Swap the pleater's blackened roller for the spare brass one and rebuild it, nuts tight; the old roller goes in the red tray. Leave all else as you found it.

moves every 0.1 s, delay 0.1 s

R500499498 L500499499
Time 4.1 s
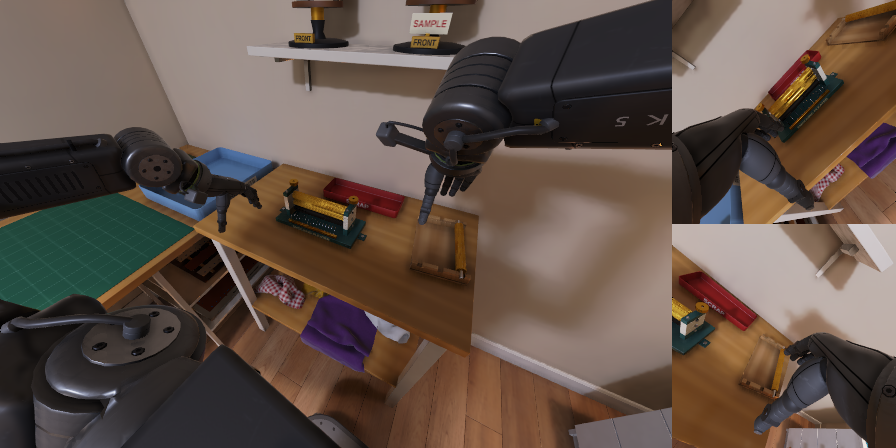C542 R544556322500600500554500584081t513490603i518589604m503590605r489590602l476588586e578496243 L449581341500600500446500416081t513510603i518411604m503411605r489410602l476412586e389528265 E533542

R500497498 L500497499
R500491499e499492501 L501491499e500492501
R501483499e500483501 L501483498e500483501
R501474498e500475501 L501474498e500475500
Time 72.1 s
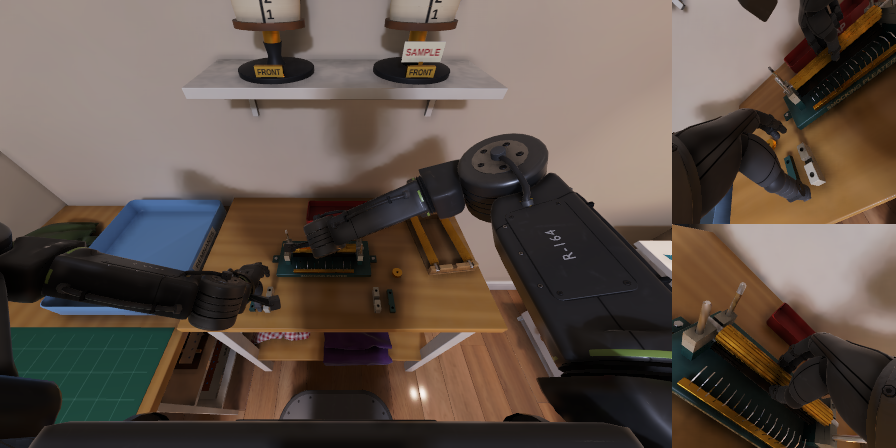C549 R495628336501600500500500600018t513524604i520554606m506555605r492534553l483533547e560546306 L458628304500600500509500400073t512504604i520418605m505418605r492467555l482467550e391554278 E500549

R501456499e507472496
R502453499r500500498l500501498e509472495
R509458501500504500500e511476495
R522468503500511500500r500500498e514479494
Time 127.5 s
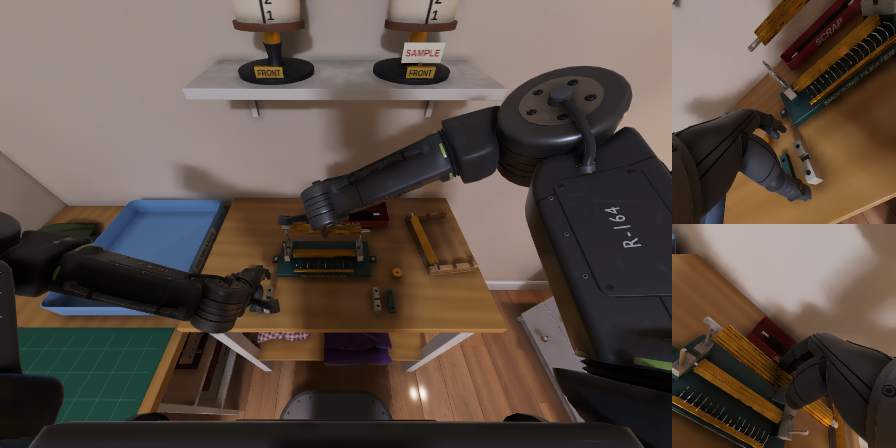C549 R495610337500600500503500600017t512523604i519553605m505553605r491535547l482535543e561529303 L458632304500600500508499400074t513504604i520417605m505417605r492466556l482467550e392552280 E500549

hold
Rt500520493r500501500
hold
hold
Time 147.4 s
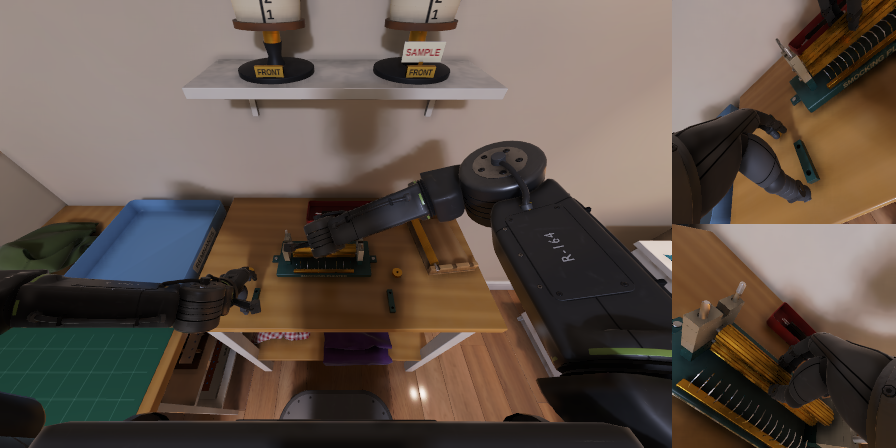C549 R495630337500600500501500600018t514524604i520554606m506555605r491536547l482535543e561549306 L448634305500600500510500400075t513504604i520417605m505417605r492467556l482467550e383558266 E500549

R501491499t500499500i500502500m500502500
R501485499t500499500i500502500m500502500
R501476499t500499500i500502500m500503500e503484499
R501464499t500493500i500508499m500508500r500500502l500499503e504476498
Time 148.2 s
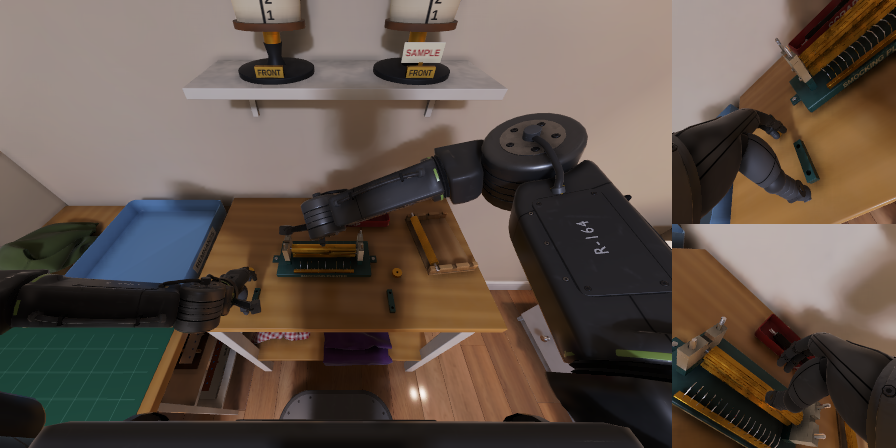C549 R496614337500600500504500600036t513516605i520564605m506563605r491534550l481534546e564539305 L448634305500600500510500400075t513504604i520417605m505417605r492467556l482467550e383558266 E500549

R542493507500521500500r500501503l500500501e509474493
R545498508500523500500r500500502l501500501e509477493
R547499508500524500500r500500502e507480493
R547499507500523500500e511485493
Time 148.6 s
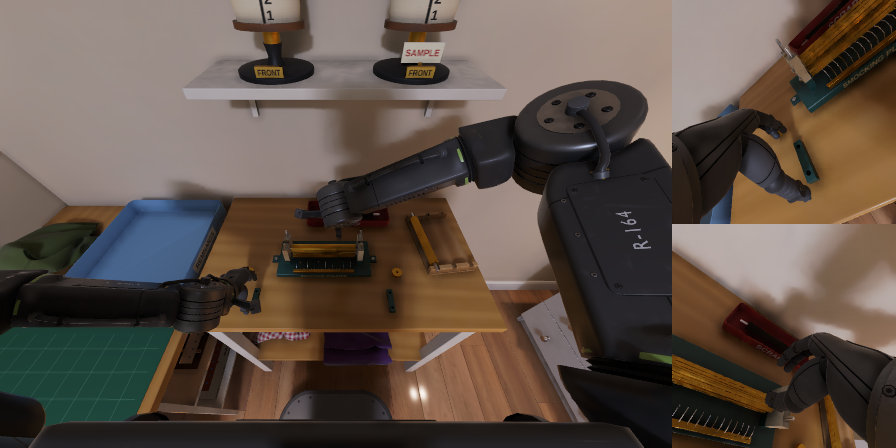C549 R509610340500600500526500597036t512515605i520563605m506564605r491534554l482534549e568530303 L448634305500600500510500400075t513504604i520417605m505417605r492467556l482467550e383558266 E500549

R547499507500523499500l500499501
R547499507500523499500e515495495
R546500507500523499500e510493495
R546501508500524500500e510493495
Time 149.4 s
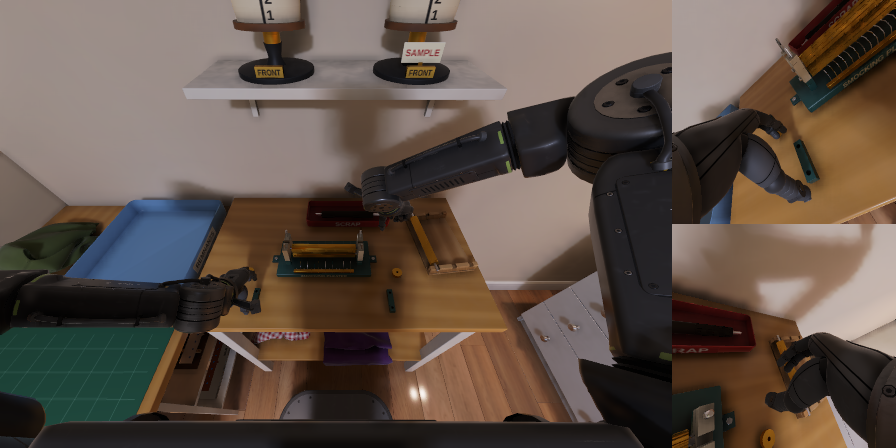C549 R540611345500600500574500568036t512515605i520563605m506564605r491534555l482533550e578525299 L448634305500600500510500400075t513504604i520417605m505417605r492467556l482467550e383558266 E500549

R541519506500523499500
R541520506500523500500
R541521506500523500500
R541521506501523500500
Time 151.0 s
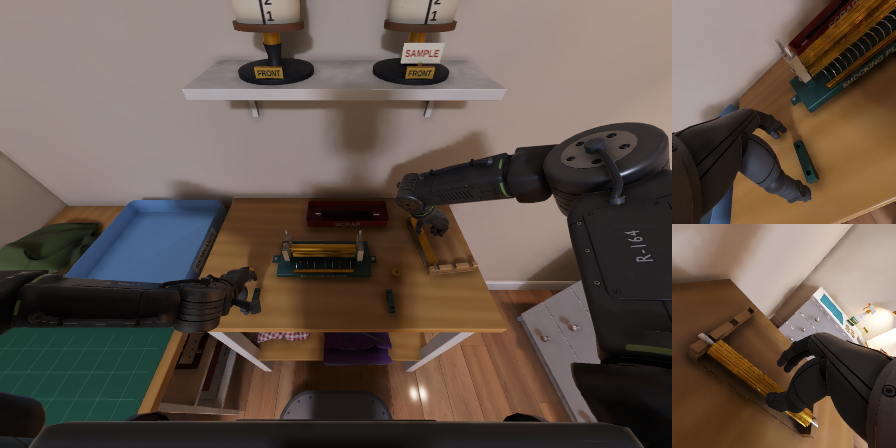C549 R572630351500600500599500510036t512515605i520563605m506564605r491534555l482533550e585540300 L448634305500600500510500400075t513504604i520417605m505417605r492467556l482467550e383558266 E500549

R500522500500501500500
R500518499
R500512498
hold
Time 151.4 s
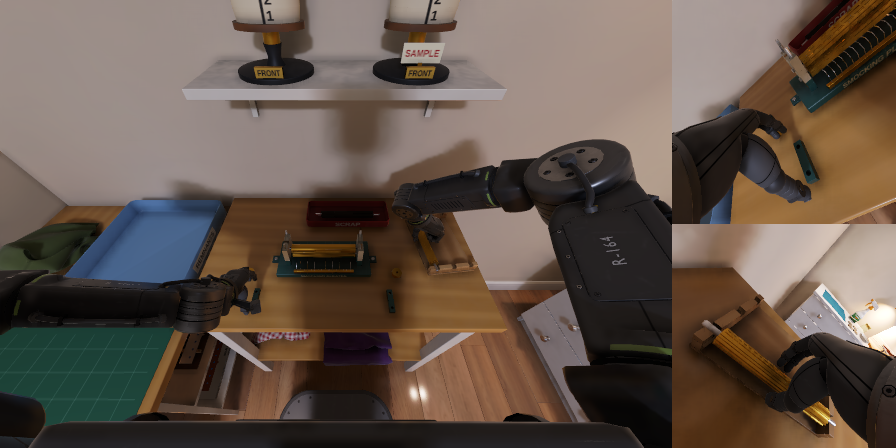C549 R572638352500600500600500509036t512515605i520563605m506564605r491534555l482533550e583546302 L448635305500600500510500400075t513504604i520417605m505417605r492467556l482467550e383558266 E500549

R501501499
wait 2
Rt500505500i500495500m500495500
hold
Rt500505500i500495500m500495500
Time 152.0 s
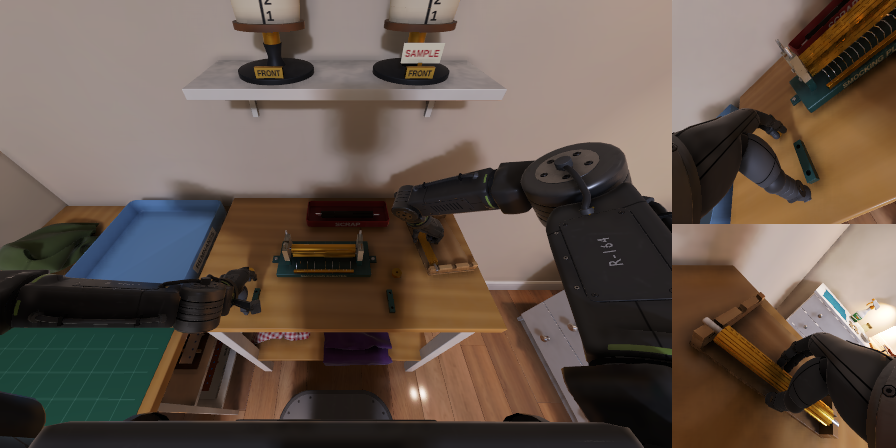C549 R572639352500600500600500509034t512516605i520562605m506563605r491534555l482533550e582547302 L448635305500600500510500400075t513504604i520417605m505417605r492467556l482467550e383558266 E500549

Rt500505500i500495500m500495500
Rt500504500i500495500m500495500
Rt500505500i500495500m500495500
Rt500500499i500495500m500495500
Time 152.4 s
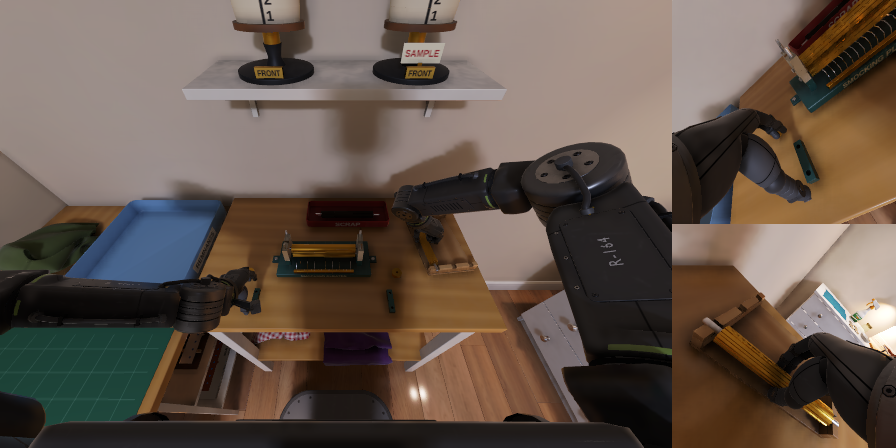C549 R572639352500600500600500509022t513521605i520555605m506556605r491534555l482533550e583547302 L448635305500600500510500400075t513504604i520417605m505417605r492467556l482467550e383558266 E500549

Rt500504499i499498499m499498499
Rt501512497i499495498m499496498r500500499l501500499
Rt502521493i499493497m499493496r500500498l501500498
R500494499t502522492i499491497m500492496
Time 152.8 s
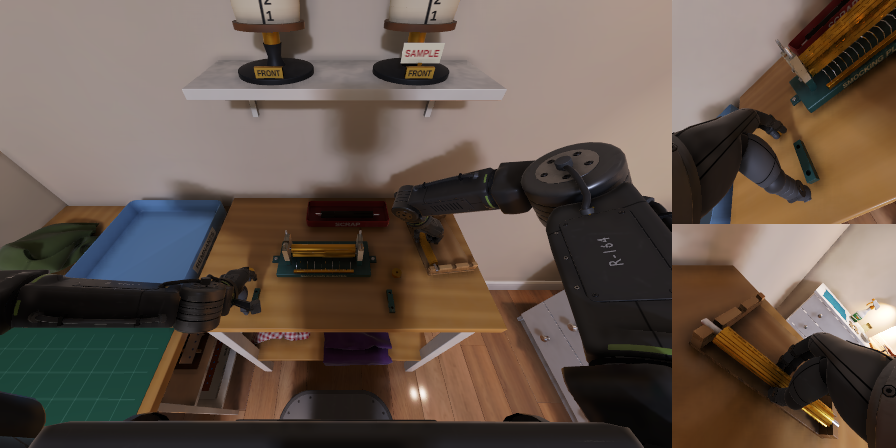C549 R572639352500600500600500509019t512522604i520553605m505554605r491534555l482533550e582547302 L448634305500600500510500400075t513504604i520417605m505417605r492467556l482467550e383558266 E500549

R500484499t502521493i498490497m500491496r500500498l501500498
R497471498500498500500m500490496r500500498l501500498e503480497
R492460497500496500500r500500498e503473496
R481456495500490500500r500500498l500500498e500470496
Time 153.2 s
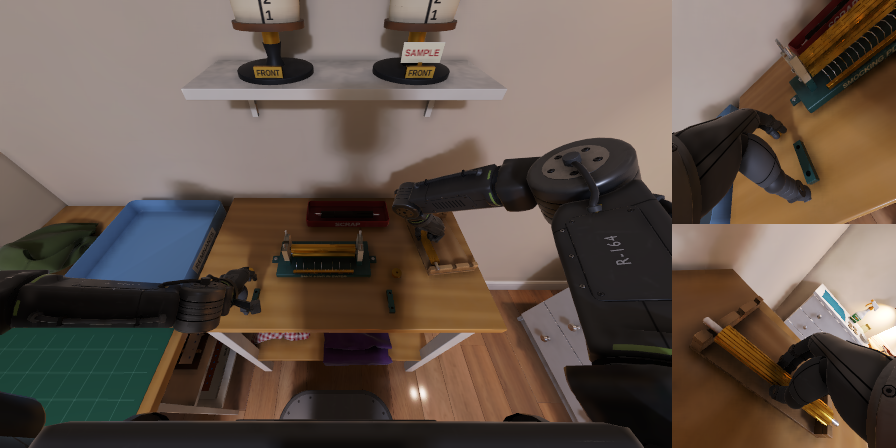C549 R571635351500600500600500510018t512524604i520554605m506554605r492534552l483533547e583544301 L448634305500600500510500400075t513504604i520417605m505417605r492467556l482467550e383558265 E500549

R469462493500484500500e496473497
R460470491500480500500r500500498l500500498e491478499
R455476490500478500500e486481501
R455478490500477500500r500501498l500501499e485483501
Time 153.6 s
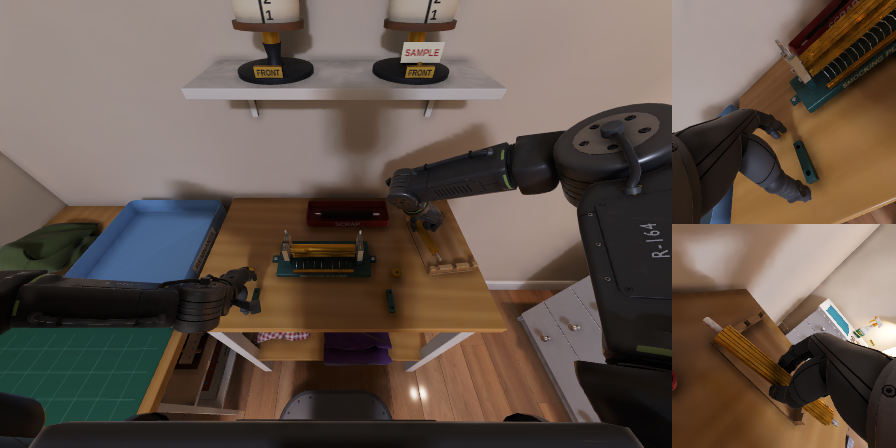C549 R562622350500600500597500525017t512524604i519554605m506554605r492534550l482533545e583534300 L448634305500600500510500400075t513504604i520417605m505417605r492467556l482467550e383558266 E500549

R454479490500476500500e484484501
R455479490500476500500e484486501
R455480490500476500500e483487501
R455481490500477500500t502519494r500501499l500501499e483486500
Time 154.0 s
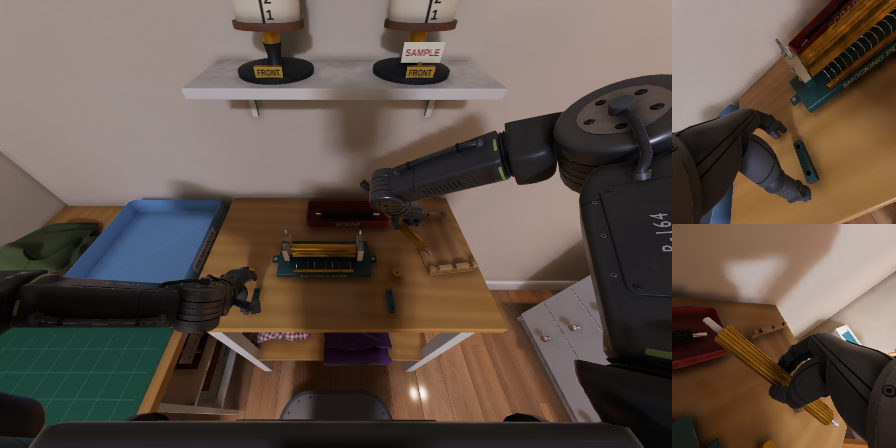C549 R546616347501600501586499551017t512524604i519554605m506554605r492535549l482534544e578528300 L448634305500600500510500400075t513504604i520417605m505417605r492467556l482467550e383558266 E500549

R456483490500477501500e482490501
R457485490500477501500e483490500
R458487490500476501500e484491500
R459489490500476500500
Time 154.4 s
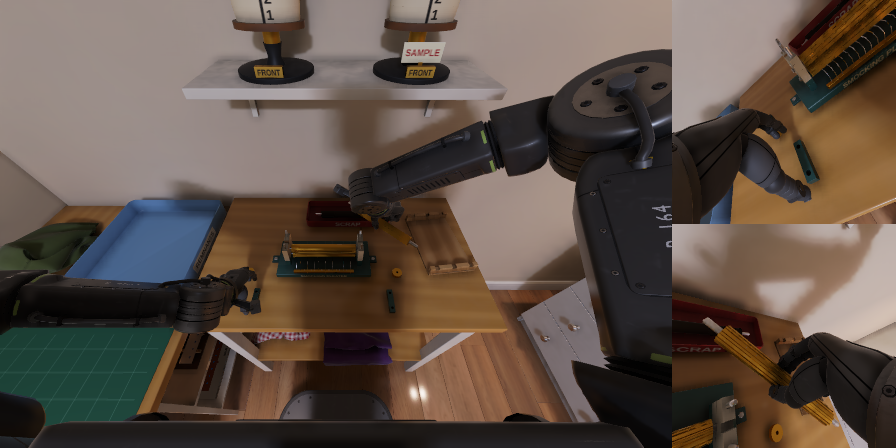C549 R531610344500600501568499573018t512524604i519554605m506554605r492536548l482535543e572524300 L448634305500600500510500400075t513504604i520417605m505417605r492467556l482467550e383558266 E500549

R459490491500476500500
R460493491499476500500
R461494491500476500500
R461496491500477501500
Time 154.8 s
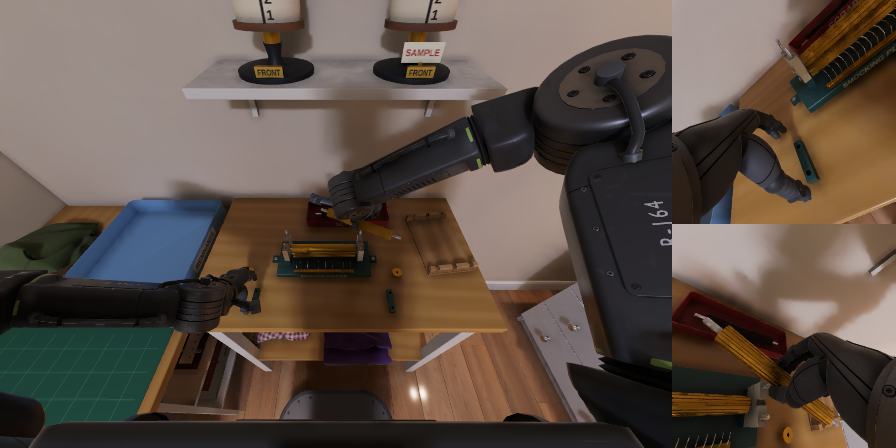C549 R516607341501600500544499590018t512524604i519554605m506554605r492536548l482535543e566522300 L448634305500600500510500400075t513504604i520417605m505417605r492467556l482467550e383558266 E500549

R462497491500477501500e491511505
R462499491500477501500e492514506
R464503492500477500500e494522508
R471508493500481500500e495524508
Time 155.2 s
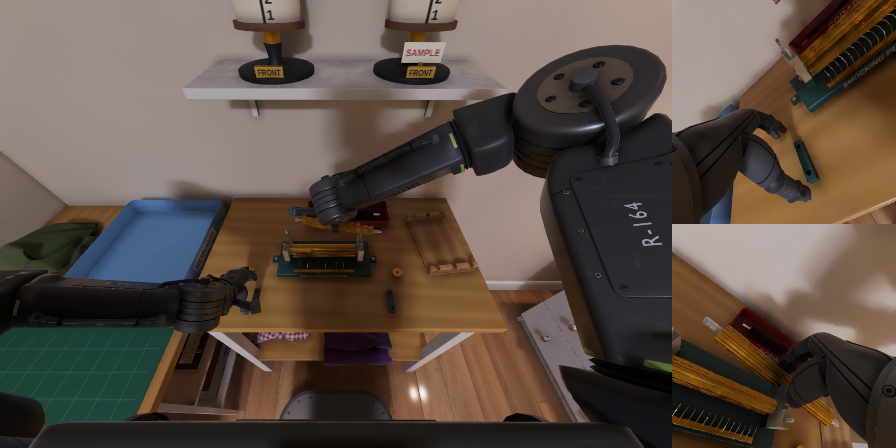C549 R502607338501600500517500598018t512524604i519554605m506554605r492536548l482535543e563525302 L448634305500600500510500400075t513504604i520417605m505417605r492467556l482467550e383558266 E500549

R483514495e496523507
R493514497500495501500e497515504
Re498508502
R501502499
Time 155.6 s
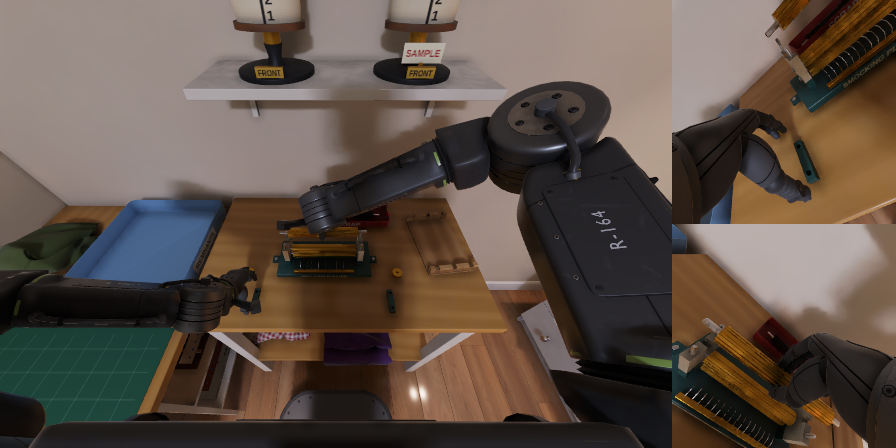C549 R495612337501600500501500600018t512524604i519554605m506554605r492536548l482535543e561532304 L448635305500600500510500400075t513504604i520417605m505417605r492467556l482467550e383558266 E500549

hold
hold
hold
hold
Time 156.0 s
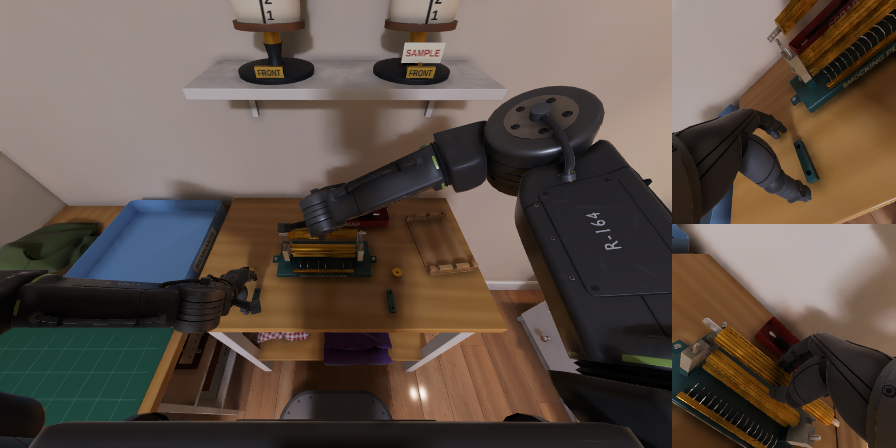C549 R494613337500600500500500600018t512524604i519554605m506554605r492536548l482535543e561533304 L448634305500600500510500400075t513504604i520417605m505417605r492467556l482467550e383558266 E500549

hold
R502497498
hold
hold
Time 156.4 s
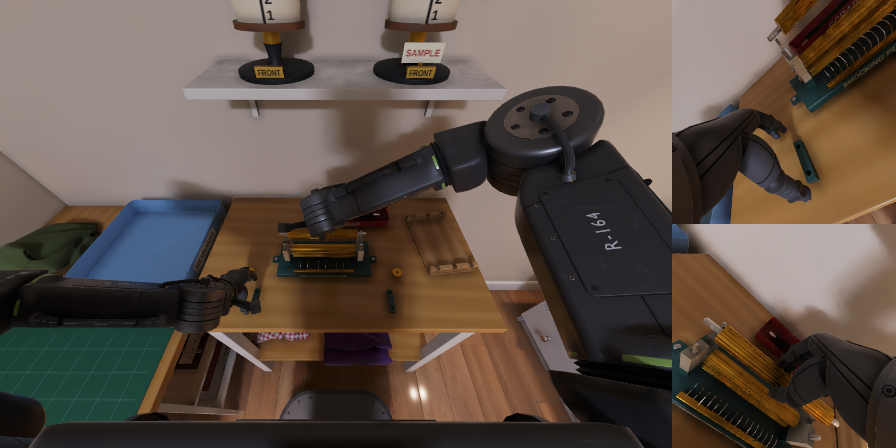C549 R494613337500600500500500600018t512524604i519554605m506554605r492536548l482535543e561533304 L448634305500600500510500400075t513504604i520417605m505417605r492467556l482467550e383558266 E500549

hold
R501507499
R501516499500500501500e500519504
R501521499e502528505
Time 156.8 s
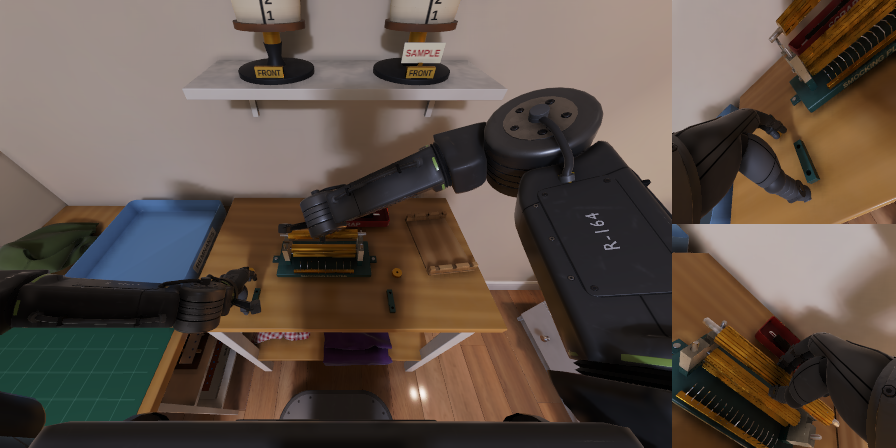C549 R495615337500600500500500600018t512524604i519554605m506554605r492536548l482535543e561533304 L448634305500600500510500400075t513504604i520417605m505417605r492467556l482467550e383558266 E500549

R501519499e502526504
R501515499501500501500e502517502
R501512498e500510501
hold
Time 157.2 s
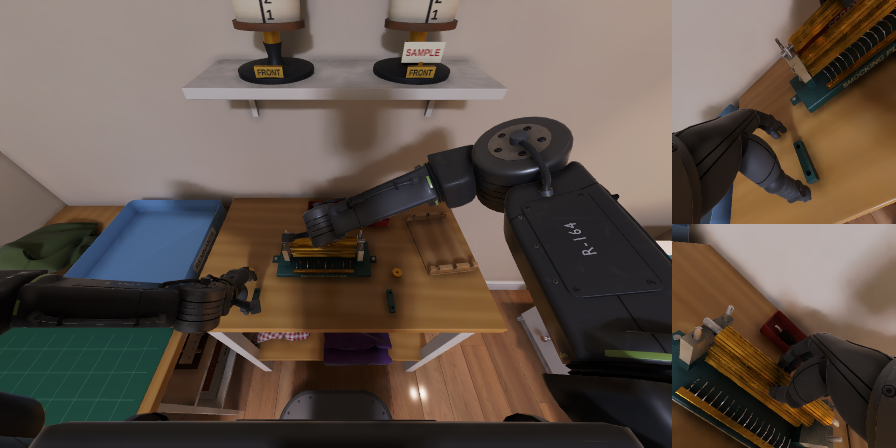C549 R495622337499600500500500600018t513524604i519554605m506554605r492536548l482535543e561541306 L448634305500600500510500400075t513504604i520417605m505417605r492467556l482467550e383558266 E500549

R501502498
R501499499
hold
Rt501520494i499490497m499490496r500501499
hold
R501499499t500510497i500495498m499495498
R501498499t500500499i499500500m501500500r500499501
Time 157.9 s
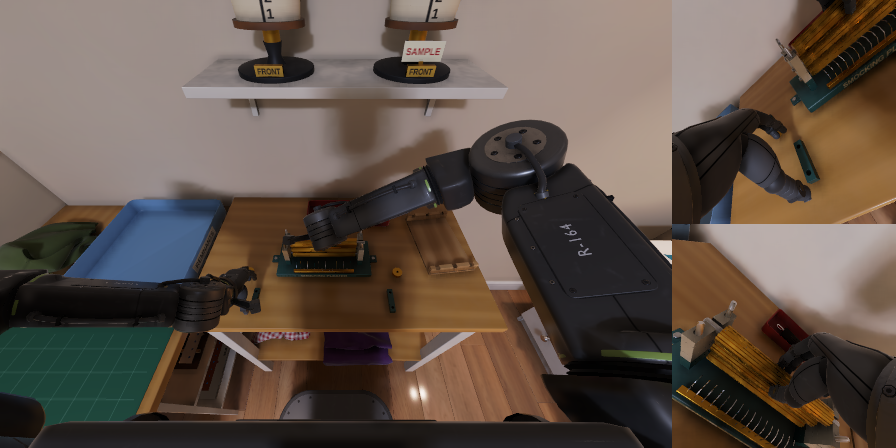C549 R495623337499600501500499600017t512524605i520554605m506554605r492536547l482535543e561542306 L448634305500600500510500400075t513504604i520417605m505417605r492467556l482467550e383558266 E500549

R501496499t500499500i500501500m501501500
R501494499t500499500i500502500m500502500
R501489499t500499500i500502500m500502500
R501482499t500498500i500502500m500502500
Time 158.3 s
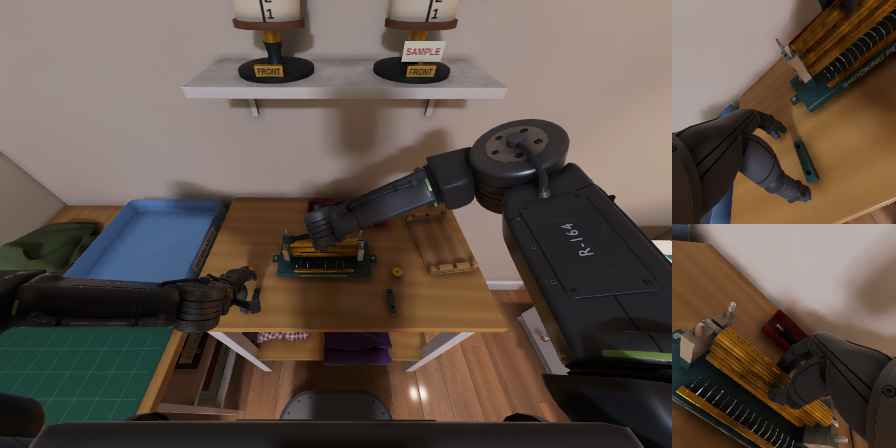C549 R495622337499600501500499600022t512521605i520556605m506556605r492535548l482535543e561542306 L448634305500600500510500400075t513504604i520417605m505417605r492467556l482467550e383558266 E500549

R506475495t500493500i500508500m500508500r500500502l500500502 L501499499500501500500
R516470488500501500500t500488500i500513500m500513500r500500503l500499503e518476494
R529473479t500484500i500516500m499516500r500499503l501498503
R541482470500502500500t500483500i500517500m499517500r500498503l500499504
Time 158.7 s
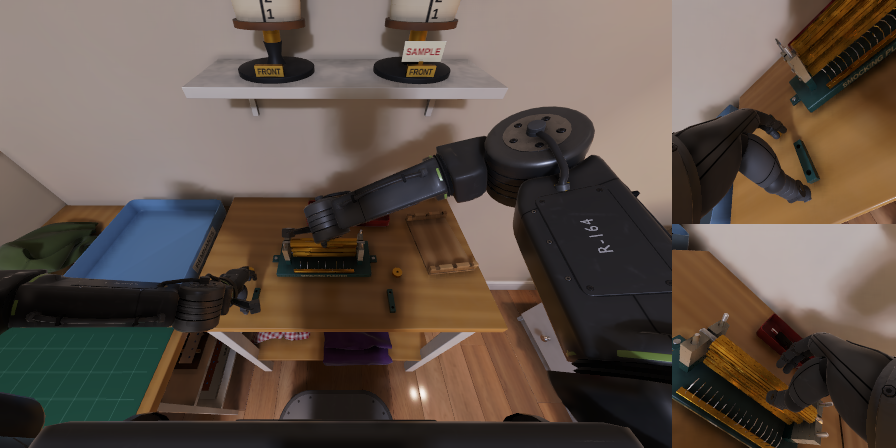C549 R497615336499600501501499600037t512515605i520564606m506564606r492535550l482534545e565537305 L448634305500600500509500400075t513504604i520417605m505417605r492467556l482467550e383558266 E500549

R549492464499503500500t500486500i500514500m499514500r500498503
R553498462499503499500e541485485
R553506462499503499500r500500502l500500501e535485485
R551516463499503499500r500501502l501500501e531495487
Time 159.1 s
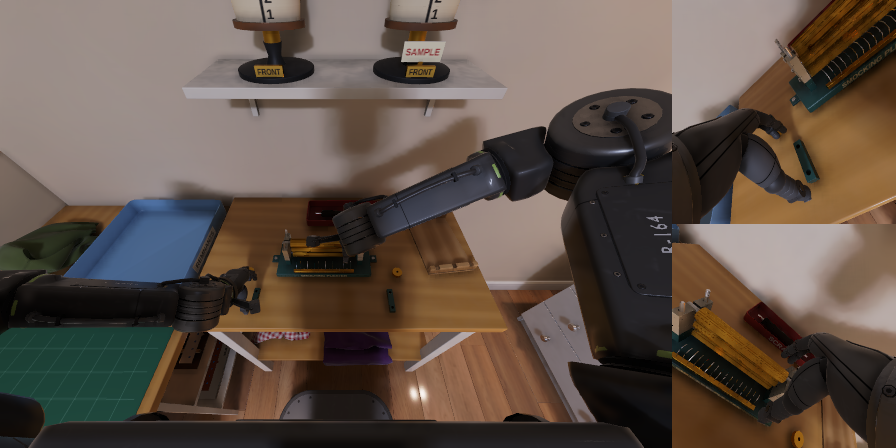C549 R511610325499600501503499600073t512497605i520582606m505582606r492533553l482533549e578531301 L448634305500600500509500400075t513504604i520417605m505417605r492467556l482467550e383558266 E500549

R547528465499503499500l501500501e530510491
R543537468499503499500e526523494
R539542471500503500500e526534494
R536542473500503500500e527540492
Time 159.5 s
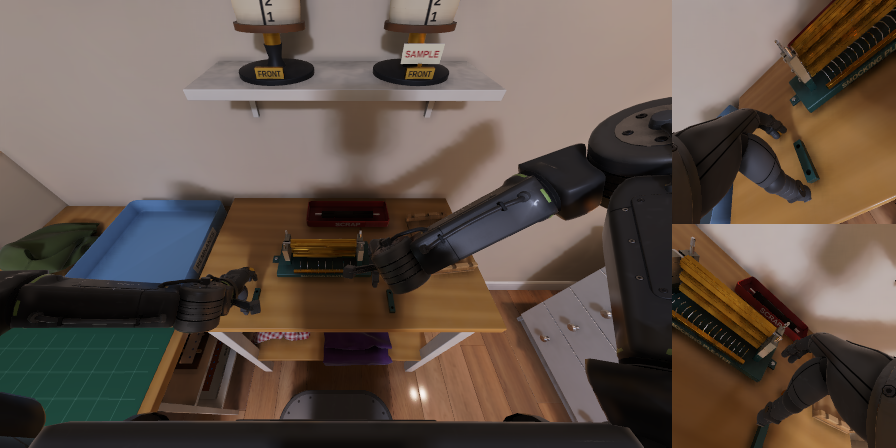C549 R528619314499600501507499600075t512496605i520583606m505583606r492534555l482533550e589533297 L448635305500600500509500400075t513504604i520417605m505417605r492467556l482467550e383558266 E500549

R531536476e523535491
R524528481499502499500
R515518488
R507509494
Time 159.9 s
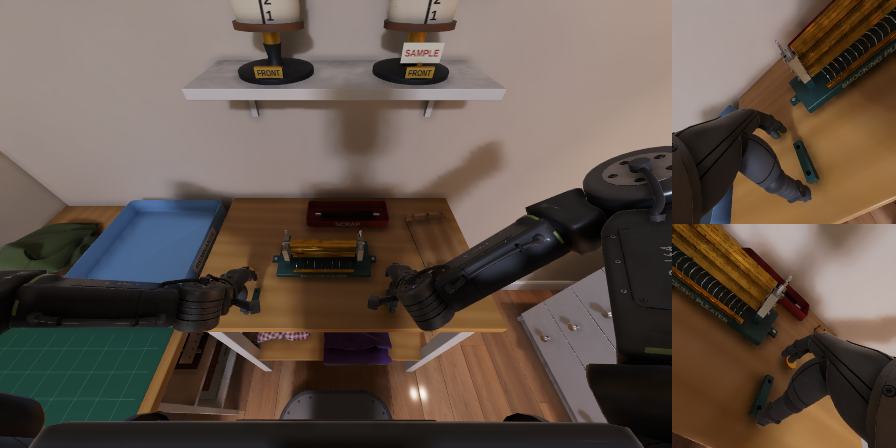C549 R539633305500600500510500600075t512496605i520583606m505583606r492534555l482533550e598546294 L448634305500600500509500400075t513504604i520417605m505417605r492467556l482467550e383558266 E500549

R503503497
hold
hold
hold
